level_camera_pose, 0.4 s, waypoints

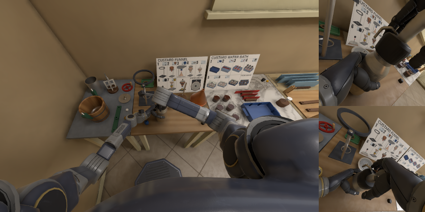R 18 553 387, 0 100 0, 20 0 98, 87, tips 15 -7 123, 21 95 126, 4 95 125, -13 94 121, -27 92 108. L 31 674 385, 93 35 -8, -9 0 -100, 65, tips 15 -7 124, 22 -85 125, 5 -87 125, -12 -90 121, -28 -90 109. Base. Head -13 57. Camera 767, 0 84 55, 100 0 0
R504638347500600500520500598087t500500500i500500500m500500500r500500500l500500500 L508668346593535492491500400065t500500500i500500500m500500500r500500500l500500500 B500500500 E500500

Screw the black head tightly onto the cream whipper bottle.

R504631347500600500473500596081t500505501l499504498 L508668346594534492491500400050t501446484i499527497m500515497r501509500l499505501 E500499
